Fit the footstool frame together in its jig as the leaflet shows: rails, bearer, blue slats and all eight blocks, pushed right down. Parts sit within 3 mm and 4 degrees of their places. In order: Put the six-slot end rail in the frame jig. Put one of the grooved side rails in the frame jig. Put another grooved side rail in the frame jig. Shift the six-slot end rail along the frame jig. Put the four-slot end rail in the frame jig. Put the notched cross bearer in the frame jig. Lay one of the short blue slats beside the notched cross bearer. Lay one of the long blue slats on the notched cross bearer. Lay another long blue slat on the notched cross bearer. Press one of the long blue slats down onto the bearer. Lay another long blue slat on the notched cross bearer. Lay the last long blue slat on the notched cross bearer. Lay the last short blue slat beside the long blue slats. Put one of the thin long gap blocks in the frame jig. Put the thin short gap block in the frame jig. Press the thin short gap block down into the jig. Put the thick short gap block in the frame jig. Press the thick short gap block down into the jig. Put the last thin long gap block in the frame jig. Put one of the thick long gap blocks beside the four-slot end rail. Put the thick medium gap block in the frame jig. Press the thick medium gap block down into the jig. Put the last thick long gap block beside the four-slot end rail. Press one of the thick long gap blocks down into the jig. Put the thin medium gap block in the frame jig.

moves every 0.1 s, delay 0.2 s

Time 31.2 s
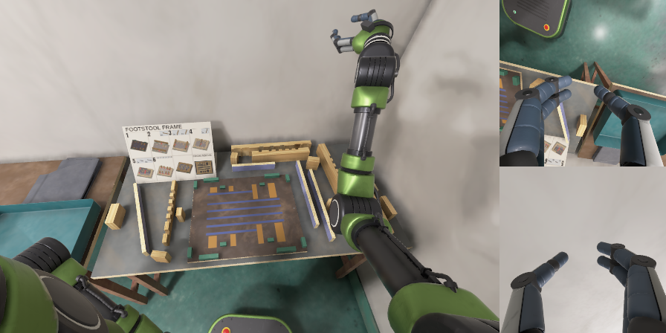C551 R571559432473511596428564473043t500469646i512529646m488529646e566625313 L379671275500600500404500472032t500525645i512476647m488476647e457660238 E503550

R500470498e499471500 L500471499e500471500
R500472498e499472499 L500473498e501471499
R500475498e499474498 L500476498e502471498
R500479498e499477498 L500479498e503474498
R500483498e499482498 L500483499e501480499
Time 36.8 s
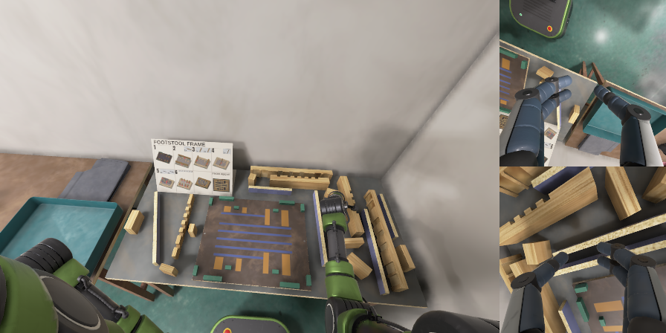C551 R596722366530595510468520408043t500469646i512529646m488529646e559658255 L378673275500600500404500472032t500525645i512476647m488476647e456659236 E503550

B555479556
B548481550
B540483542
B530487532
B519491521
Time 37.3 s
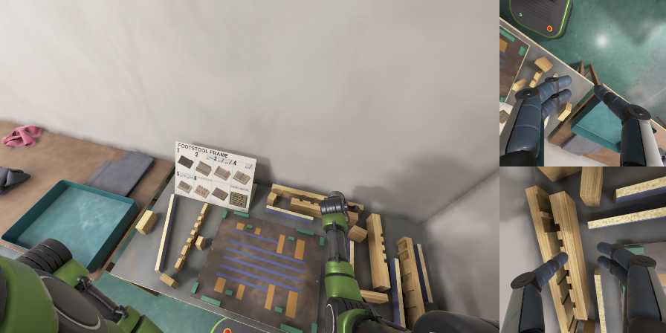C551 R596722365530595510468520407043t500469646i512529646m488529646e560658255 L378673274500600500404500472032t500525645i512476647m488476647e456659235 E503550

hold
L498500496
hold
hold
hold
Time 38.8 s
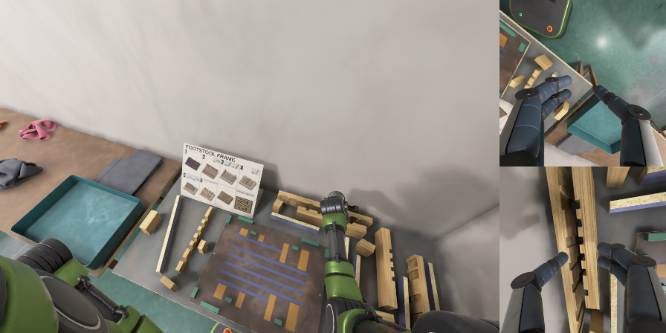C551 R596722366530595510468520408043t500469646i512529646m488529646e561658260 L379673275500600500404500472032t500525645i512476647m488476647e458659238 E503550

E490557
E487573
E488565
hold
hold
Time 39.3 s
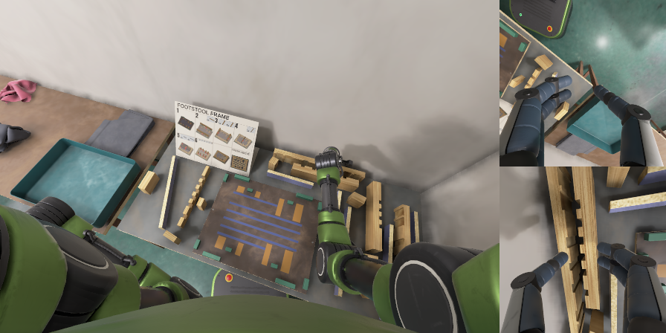C561 R592718371530595511471520407043t500469646i512529646m488529646e560655264 L377670274500600500405500469032t500525645i512476647m488476647e458656239 E501561

hold
hold
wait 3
R500503499
R499507500
R498515501
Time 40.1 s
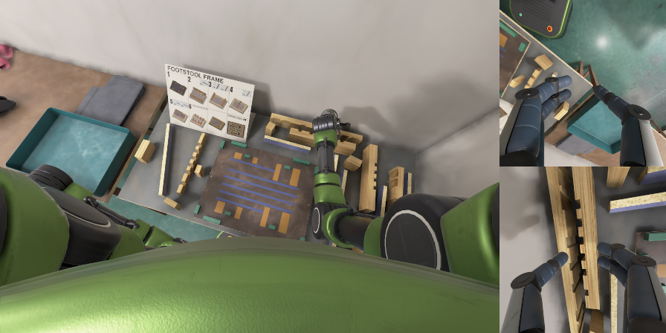C569 R588716376529595512473520406043t500469646i512529646m488529646e559653268 L376667273500600500406500467032t500525645i512476647m488476647e457654240 E500569

R498522502
R499529501
R499533500
R500534499
R500531499t500505500i500496500m500496500
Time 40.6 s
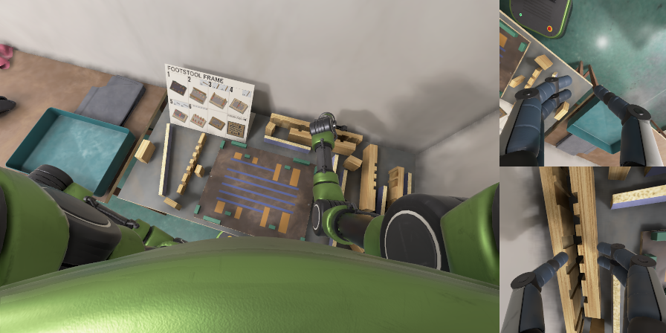C569 R588724376529595512473520406043t500469646i512529646m488529646e559652270 L376667273500600500406500467032t500525645i512476647m488476647e457654240 E500569

R500524499
R500517498t500505500i500496500m500496500
R500509499i500496500m500496500
R500505498500500501500t500500499i500496500m500501500
Ri500496500m500501500
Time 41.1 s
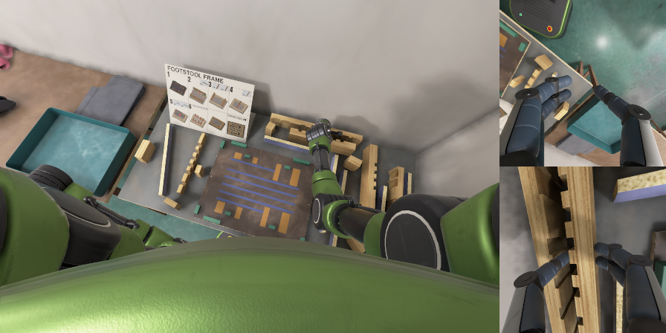C569 R588734376529595512473520406036t500473646i512526646m488526646e559651274 L376667273500600500406500467032t500525645i512476647m488476647e457654240 E500569

Rt500510497i500495499m500494499
Rt500520494i500489497m500486497
Rt500527490i500483494m500481494
hold
Ri500482494m500481494
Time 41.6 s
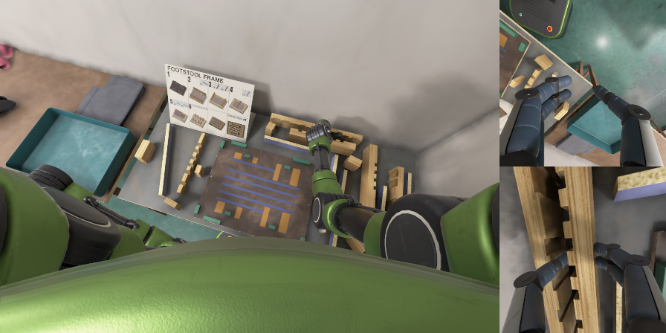C569 R588735376529595512473520406032t500474645i512523646m488524646e559651274 L376667273500600500406500467032t500525645i512476647m488476647e457654240 E500569

Rt500523491i500481493
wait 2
R500492499
R500481499
R500461500
R500442500
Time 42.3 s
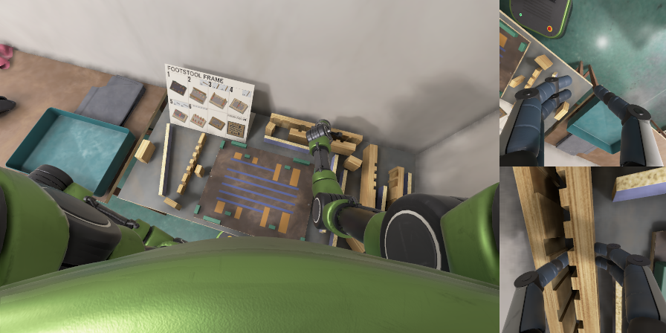C569 R588735376529595511473519406031t500476644i512523646m488524646e559651274 L376667273500600500406500467032t500525645i512476647m488476647e457654240 E500569

R496429497
R490427492500501500500
R473440481499504500500
R455458470499508500500
R441477460499511500500
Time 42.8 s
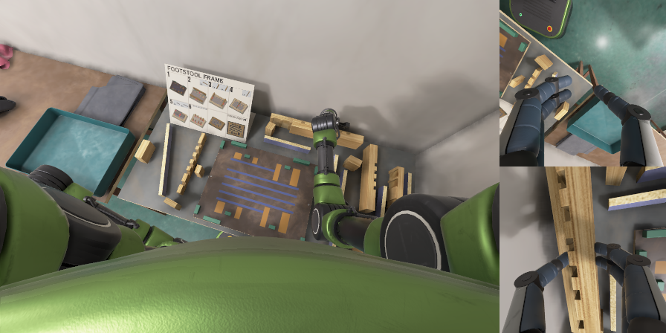C569 R586712375529595512472520406031t500476644i512523646m488525646e559653267 L376667272500600500406500467032t500525645i512476647m488476647e457654240 E500569

R435487456499512500500
R433493454499512500500
R433496454499513500500
R433498454499513501500
R433499454499513501500
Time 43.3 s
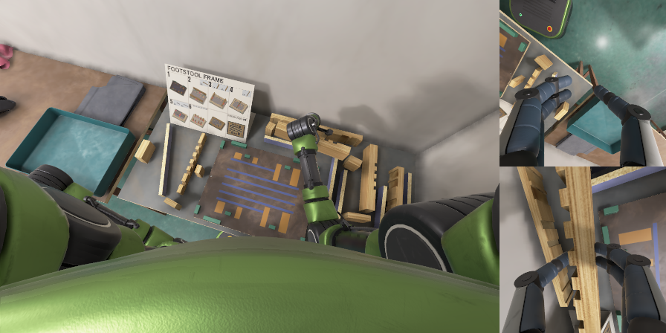C569 R566704361530595507461519410031t500476644i512523646m488525646e556654256 L376667272500600500406500467032t500525645i512476647m488476647e457654240 E500569

R433499454499513501500
R433499454499513501500
R433499453499513501500t500522492m500480493
R432500454499512501500
R432501454499512501500
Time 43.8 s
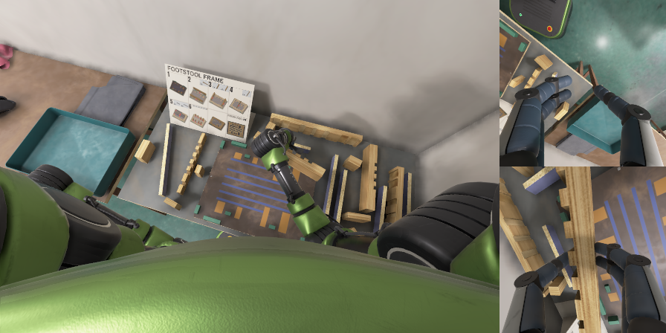C569 R537704341529596500445517419031t500476644i512523646m488525647e555655252 L376667273500600500406500467032t500525645i512476647m488476647e457654240 E500569

R433504455499512501500
R437514457499512501500
R444526461499511501500
R462543472
R479555484
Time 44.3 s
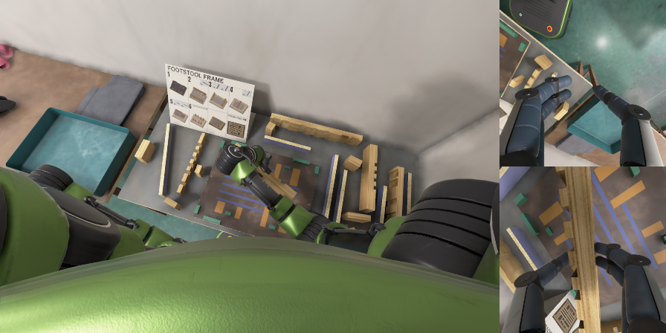C569 R511707323528596495432516428031t500476644i512523646m488525646e549654256 L376667273500600500406500467032t500525645i512476647m488476647e458654240 E500569

R493552493
R499541497
R500523499
hold
hold
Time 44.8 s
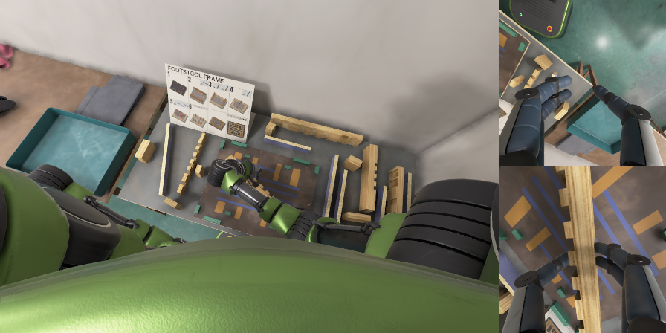C569 R504725318528596493429516431031t500476644i512523646m488525646e543653259 L376668273500600500406500467032t500525645i512476647m488476647e458654240 E500569

hold
R501499499
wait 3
R502499499
hold
Rt500521493i500480492m500479492
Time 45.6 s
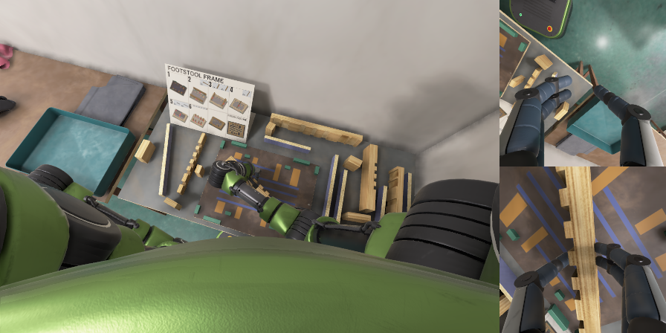C569 R504727318527596493429515432031t500476644i512523646m488525646e542653260 L376668273500600500406500467032t500525645i512476647m488476647e458654240 E500569

hold
hold
R501501499500501500500
R501503499499501500500
R501505499499501501500
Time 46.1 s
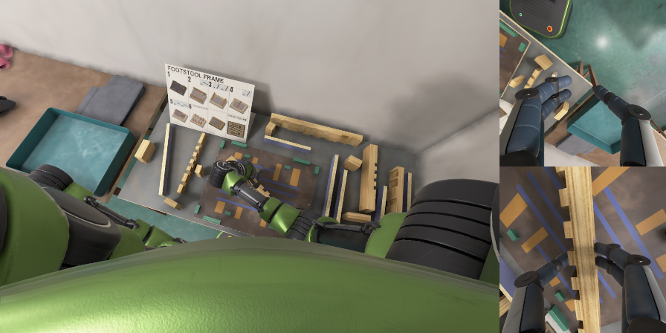C569 R504727318527596493429515432031t500476645i512523646m488524646e543653259 L376668273500600500406500467032t500525645i512476647m488476647e458654240 E500569

R501505499
R501506499499500501500
R501507499
R501507499
R500507499t500517495i500485495m500485495
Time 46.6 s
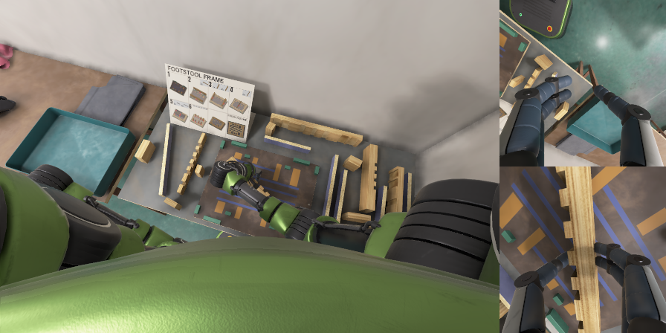C569 R505730318527596491428514432031t500476645i512523646m488524646e542653260 L376668273500600500406500467032t500525645i512476647m488476647e458654240 E500569

Rt500506499i500495499m500495499
Rt500499500i500501500m500501500
Rt500498500i500502500m500502500
Rt500497500i500503500m500503500
Rt500496500i500503500m500504500
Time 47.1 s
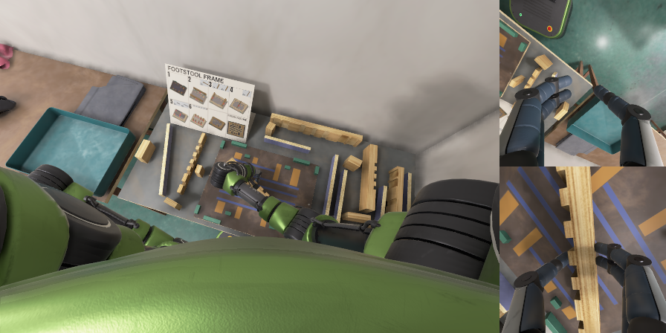C569 R504732318527596491428514432034t500474645i512525647m488526647e541653261 L376668273500600500406500467032t500525645i512476647m488476647e458654241 E500569

Ri500503500m500503500
Ri500503500
Rt500498500m500501500
Ri500502500
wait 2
R501491499
